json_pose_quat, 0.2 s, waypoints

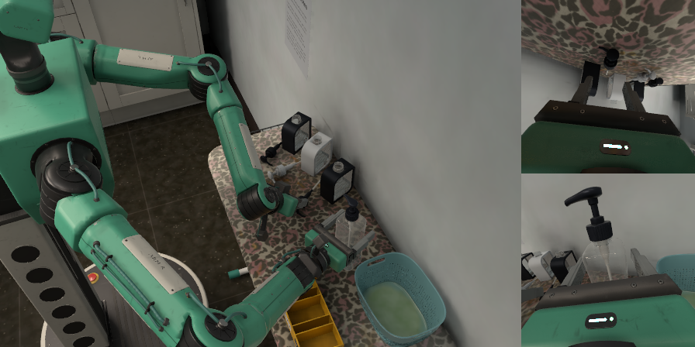R 660 -336 867, 92 38 0, 38 -92 -1, 84. L 572 -153 815, 62 44 -65, -57 82 1, 58. Base. Camera 235 -1018 1882, 19 67 -72, 94 -34 -6
{"right": {"position": [0.660, -0.336, 0.867], "rotation": [0.141, -0.693, -0.136, -0.694], "gripper": 0.084}, "left": {"position": [0.572, -0.153, 0.815], "rotation": [0.397, -0.267, 0.868, 0.128], "gripper": 0.058}, "base": [0.000, 0.000, 0.000]}

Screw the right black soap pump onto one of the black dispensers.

{"right": {"position": [0.641, -0.343, 0.867]}, "left": {"position": [0.572, -0.153, 0.816], "rotation": [0.400, -0.273, 0.866, 0.123]}}
